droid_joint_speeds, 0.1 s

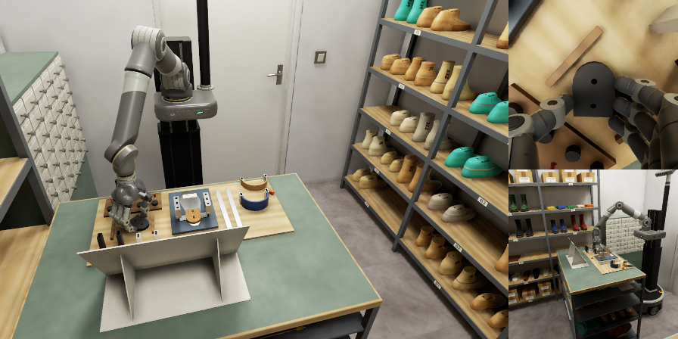R joints 15 51 -9 92 0 43 7, 612 -218 35, 0 0 -100, 67 -74 0, 51, tips 0 -37 176, 30 35 178, 0 37 178, -30 34 178. Torso joints 863. Base. Camera 1594 -71 858, -80 25 -55, 27 96 4

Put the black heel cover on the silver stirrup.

[-0.09, -0.04, -0.11, -0.08, 0.05, 0.17, 0.26, 0.77, 0.000, 0.000, 0.000, 0.000, 0.000, 0.000, 0.000, 0.000, 0.000, 0.000, 0.000, 0.000, 0.000, 0.000, 0.000, 0.00]
